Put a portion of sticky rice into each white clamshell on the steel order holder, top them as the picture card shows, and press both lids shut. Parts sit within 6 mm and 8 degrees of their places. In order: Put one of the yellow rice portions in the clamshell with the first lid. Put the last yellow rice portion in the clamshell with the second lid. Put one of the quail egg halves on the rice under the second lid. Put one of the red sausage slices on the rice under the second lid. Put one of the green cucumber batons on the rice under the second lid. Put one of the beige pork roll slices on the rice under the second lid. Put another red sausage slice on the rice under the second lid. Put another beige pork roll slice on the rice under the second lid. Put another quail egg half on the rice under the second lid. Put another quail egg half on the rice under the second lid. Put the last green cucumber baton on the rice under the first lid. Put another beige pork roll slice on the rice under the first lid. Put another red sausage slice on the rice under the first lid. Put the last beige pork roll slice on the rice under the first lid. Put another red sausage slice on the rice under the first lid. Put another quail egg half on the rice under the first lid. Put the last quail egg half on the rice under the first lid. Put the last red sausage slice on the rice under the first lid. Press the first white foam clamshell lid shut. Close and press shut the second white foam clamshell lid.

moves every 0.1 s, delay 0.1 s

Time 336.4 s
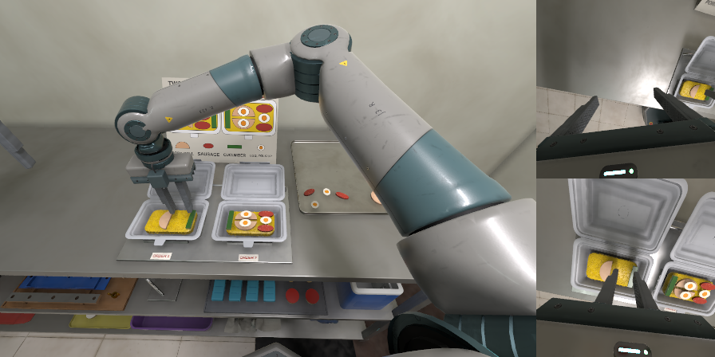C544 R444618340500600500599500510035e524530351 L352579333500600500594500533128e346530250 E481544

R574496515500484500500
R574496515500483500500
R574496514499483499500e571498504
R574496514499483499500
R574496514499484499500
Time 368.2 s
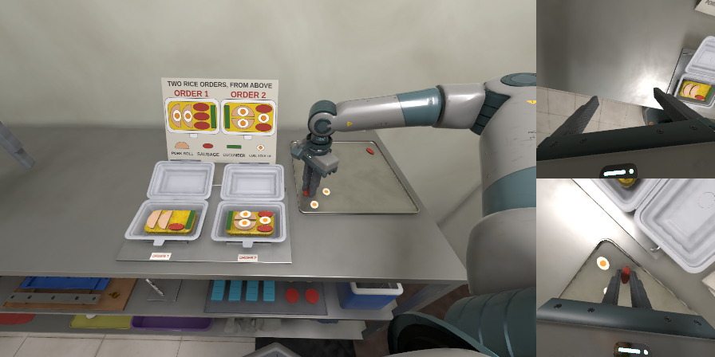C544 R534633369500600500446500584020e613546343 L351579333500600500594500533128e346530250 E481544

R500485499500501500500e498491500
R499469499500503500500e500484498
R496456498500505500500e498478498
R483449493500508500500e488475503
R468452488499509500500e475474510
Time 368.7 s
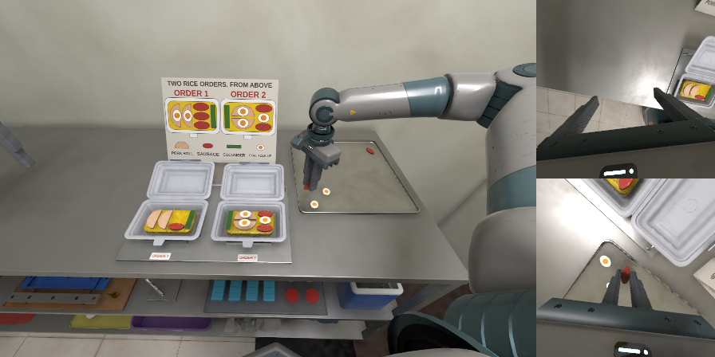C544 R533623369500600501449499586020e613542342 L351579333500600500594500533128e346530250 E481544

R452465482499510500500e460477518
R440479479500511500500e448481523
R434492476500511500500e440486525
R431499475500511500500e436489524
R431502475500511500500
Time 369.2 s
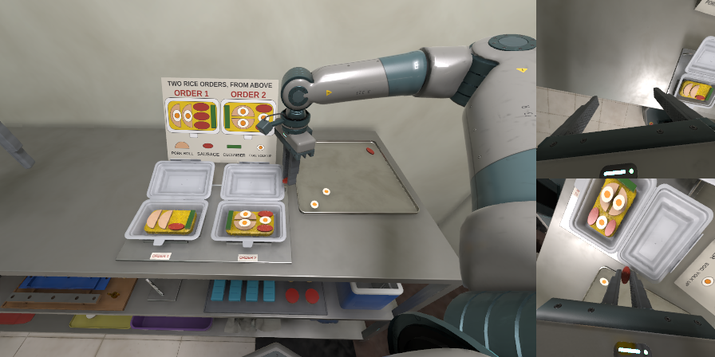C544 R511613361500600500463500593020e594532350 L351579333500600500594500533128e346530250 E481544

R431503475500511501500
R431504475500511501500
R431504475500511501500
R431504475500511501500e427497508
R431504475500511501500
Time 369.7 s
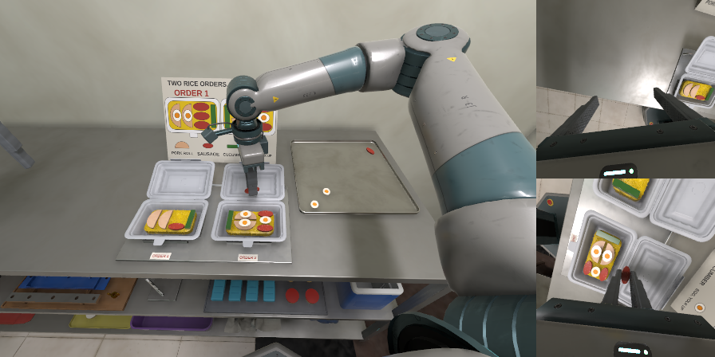C544 R483614352501600500478500597020e566530356 L352579333500600500594500533128e346530250 E481544

R431504474500511501500
R431504475500511501500
R431504475500511501500
R431504475500511501500
R432505475500511501500e428504486
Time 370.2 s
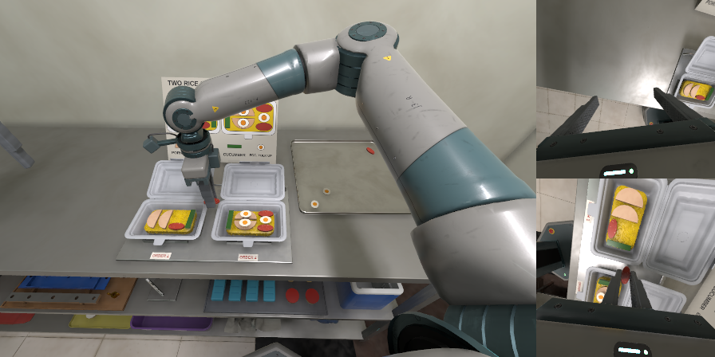C544 R459616343501600500491500600020e544530356 L352579333500600500594500533128e346530250 E481544

R436506476500510501500e433506484
R454509482501507501500
R474510490
R491508496
hold
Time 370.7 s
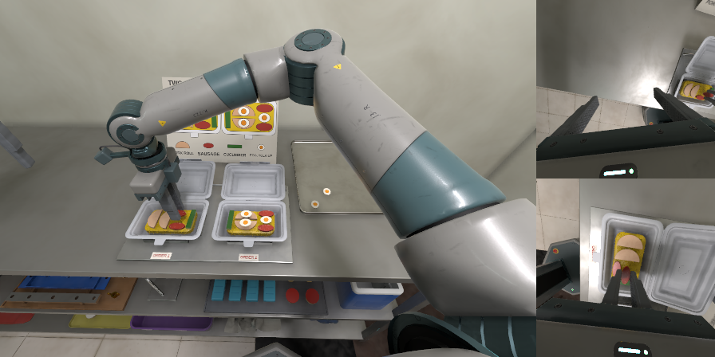C544 R439619336501600500502500600020e521532351 L352579333500600500594500533128e347530250 E481544

hold
R501500499
hold
hold
hold
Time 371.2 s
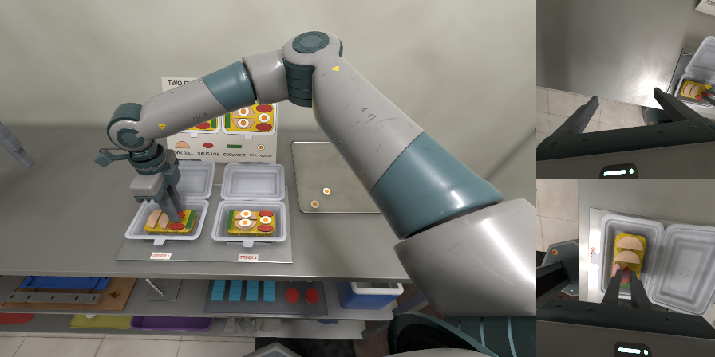C544 R439620336500600500502500600020e520532351 L352579333500600500594500533128e347530250 E481544

hold
hold
R502499500
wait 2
R502500500498500500500
R501500500496500500500
R501501500493500500500
R501503500490500500500
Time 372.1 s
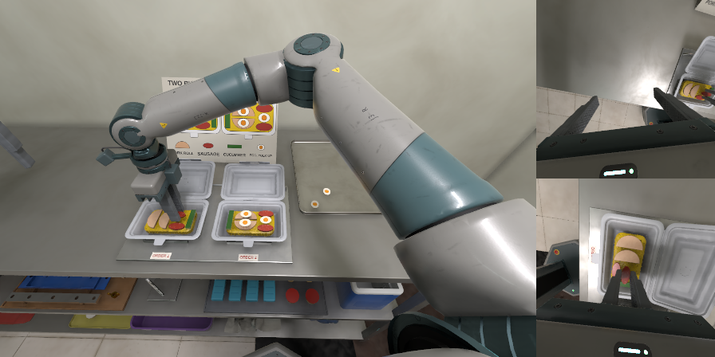C544 R439621336500600498502502600020e521533351 L352579333500600500594500533128e347530250 E481544

R501506499488500500500
R501508499488500501500
R501508499
R502508499
hold
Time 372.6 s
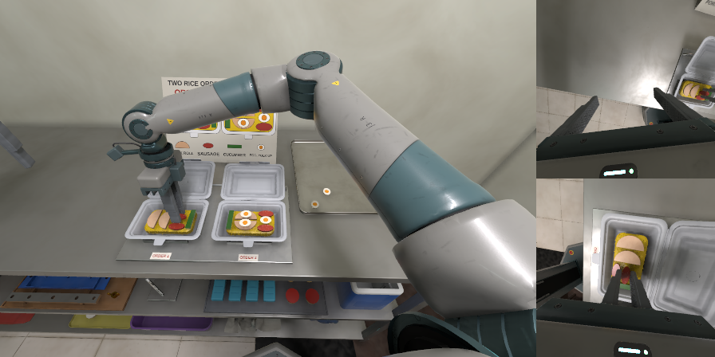C544 R439623336500599484502516599020e523540353 L352579333500600500594500533128e346530250 E481544

R501503499
hold
hold
hold
hold
R501499499500500500507
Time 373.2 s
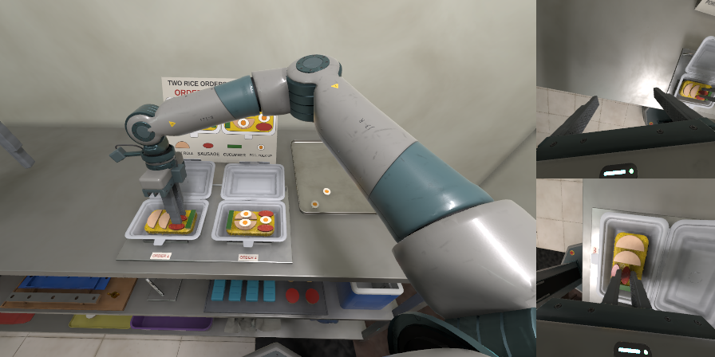C544 R439625336499599484502517599020e523541353 L352579333500600500594500533128e347530250 E481544

hold
hold
hold
R502495500
R502489500
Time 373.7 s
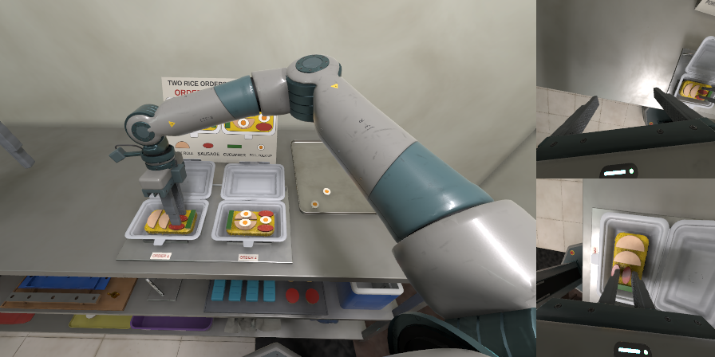C544 R439625336500599483502517599027e523541353 L352579333500600500594500533128e347530250 E481544

R511483501500497500500
R526480504501492500500
R543482507502486500500
R556486510502481500500
R563491511502478500500
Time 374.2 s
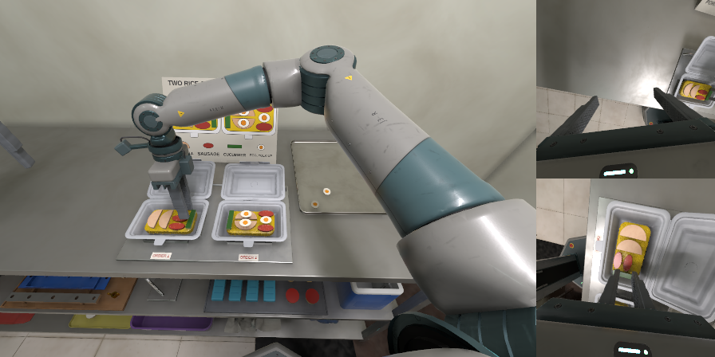C544 R449618338501599485490515598027e532537355 L352579333500600500594500533128e347530250 E481544

R567495511503476500500e555494508
R568497511503475500500
R569497512503475501500
R569497512502475501500
R569497512502475501500
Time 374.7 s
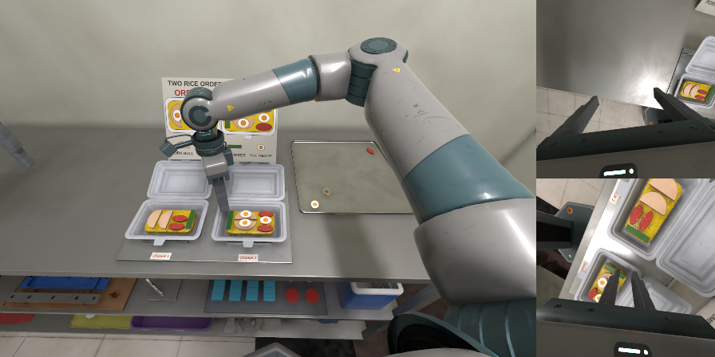C544 R472617343504599490461511591027e551536358 L352579333500600500594500533128e346530250 E481544

R568497512502475501500e563500495
R568497511503474501500
R568497511503474501500
R568497511502475501500
R568498512502475501500
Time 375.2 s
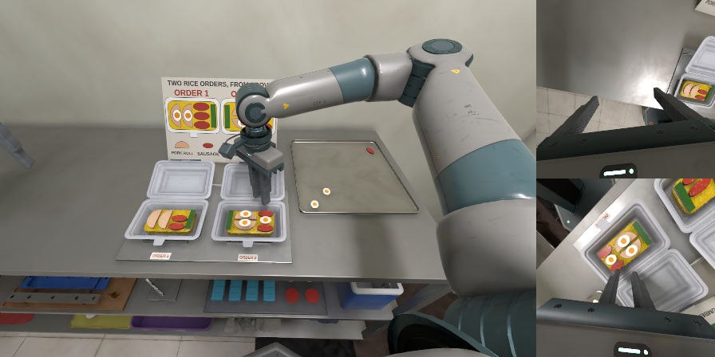C544 R499616348504600495432506573027e577536356 L352579333500600500594500533128e346530250 E481544

R568499512502475502500e568507477
R567502512502475502500
R566505511502475502500
R562513510501475502500
R555522508501475502500
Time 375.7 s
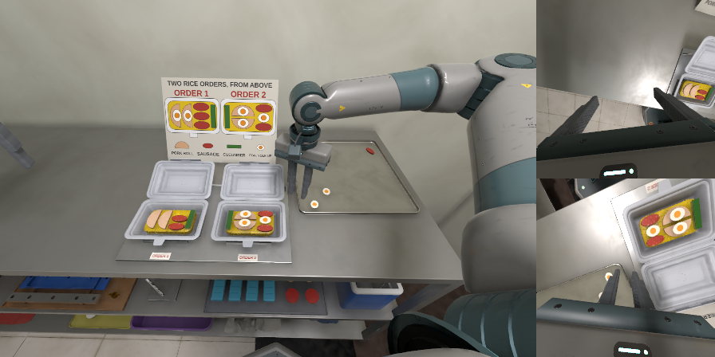C544 R524617353502600499411502546027e605539347 L351579333500600500594500533128e346530250 E481544

R541527506501479502500
R525526503
R511520501
hold
hold
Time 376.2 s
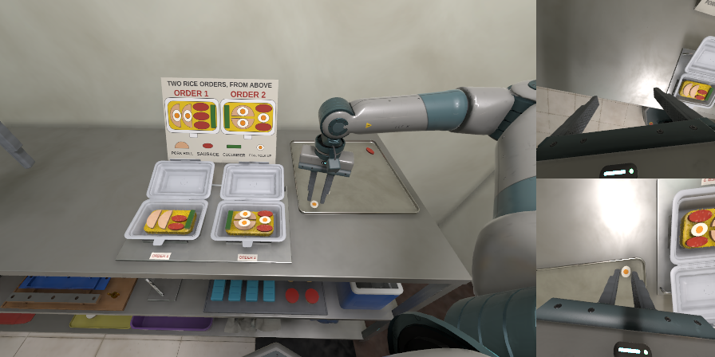C544 R537626355500600500403500526027e620547339 L351579334500600500594500533128e346530250 E481544

hold
R501500499
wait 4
R499499499
hold
hold
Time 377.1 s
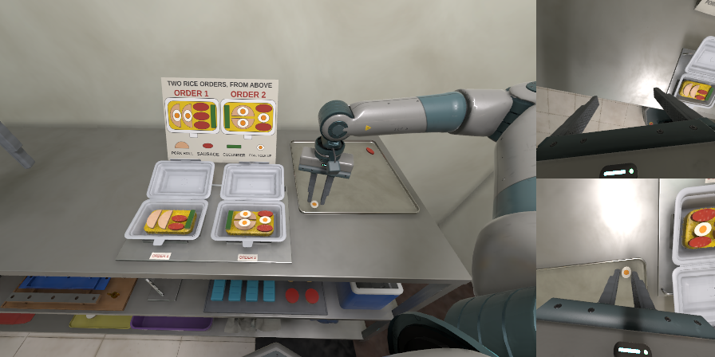C544 R537627355500600500403500526027e620548339 L351579333500600500594500533128e346530250 E481544

hold
hold
R500502499500499500505
R500505499
R500510499e495500503
R499513500e497502503
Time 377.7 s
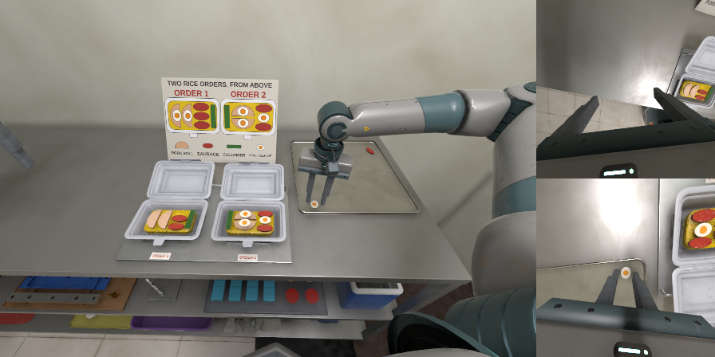C544 R537629355500600500403500525032e619548339 L351579333500600500594500533128e346530250 E481544

R499513500
R500510500
R500506500
hold
hold
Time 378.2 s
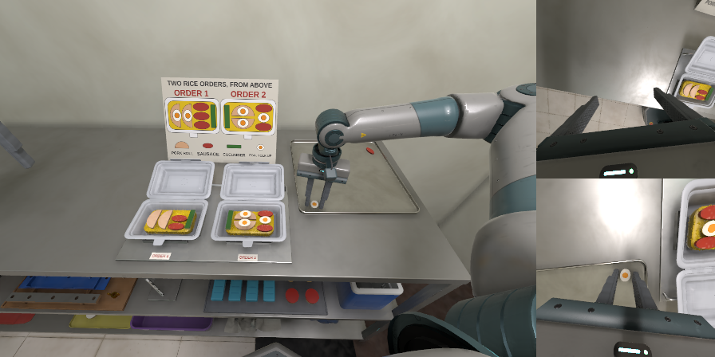C544 R536632356500600500403500525032e619549340 L351579334500600500594500533128e346530250 E481544

hold
R500499499500500500497
R501499499500500500496
hold
R501499499500500500497
hold
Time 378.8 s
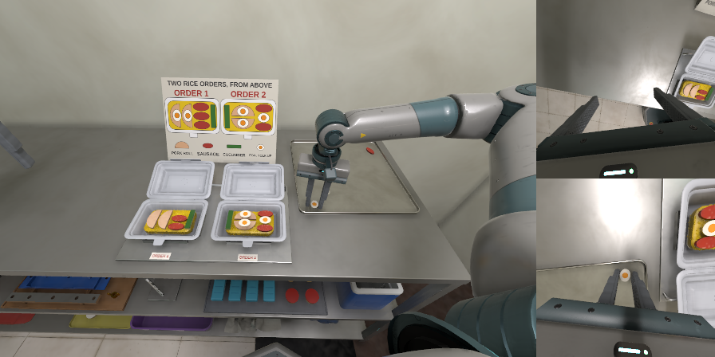C544 R536632356500600500403500525028e619549340 L351579333500600500594500533128e346530250 E481544

R500499499500500500497
hold
hold
hold
R500493499
R499484499
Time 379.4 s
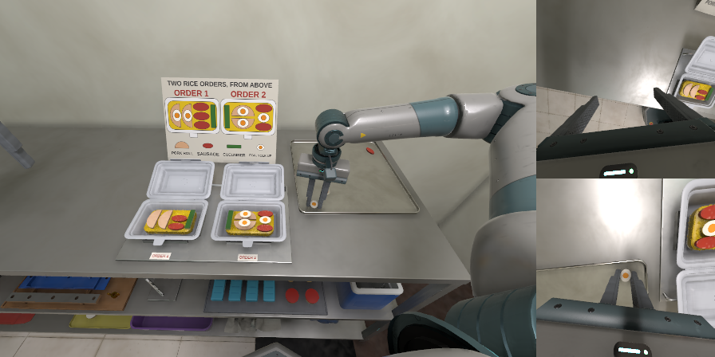C544 R536632356500600500403500525024e618549340 L351579333500600500594500533128e346530250 E481544

R494470498500499500500
R485459497500498500500
R468457494500497500500
R451463491500496500500e454477525
R438474488500496500500e439480531
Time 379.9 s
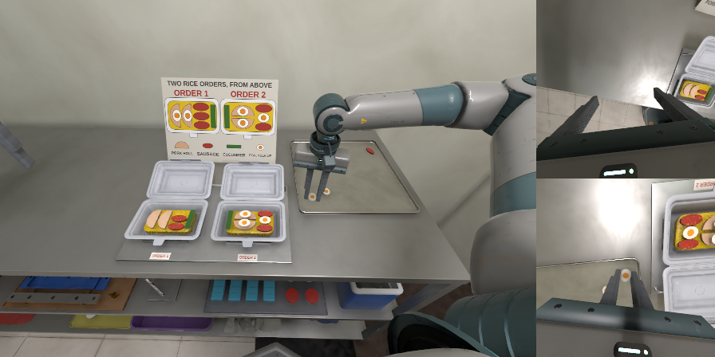C544 R532622355500600500403500523024e616544341 L351579334500600500594500533128e346530250 E481544

R431484487500495500500e430484532
R428492486500495500500e427488530
R426496486500495500500e424492527
R426498485500496501500e423493522
R426500485500496501500
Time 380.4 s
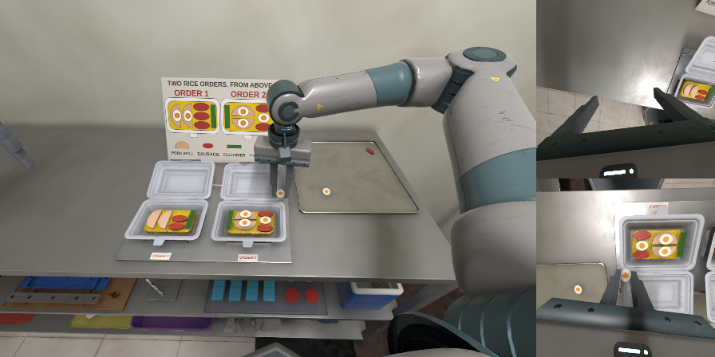C544 R506615351501600500401501517024e590537353 L351579333500600500594500533128e346530250 E481544

R426500486500496501500
R426500486500495501500
R426500486500495501500
R427500486501495501500
R427500486501496501500e424500496
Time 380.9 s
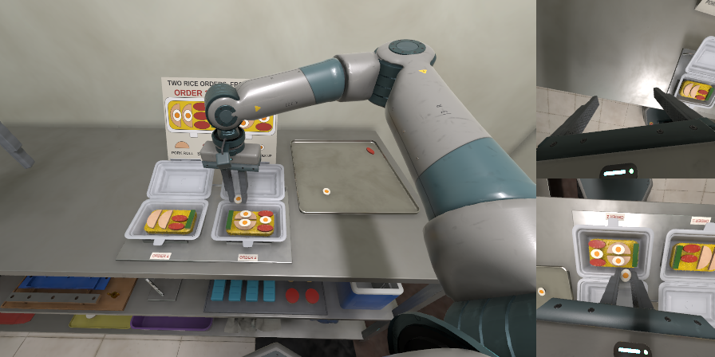C544 R477615345501600499401501511024e560536358 L352579333500600500594500533128e346530250 E481544

R427500486501496501500
R427500486500495501500
R427500486500495501500
R430501487500495501500
R436503488501496501500
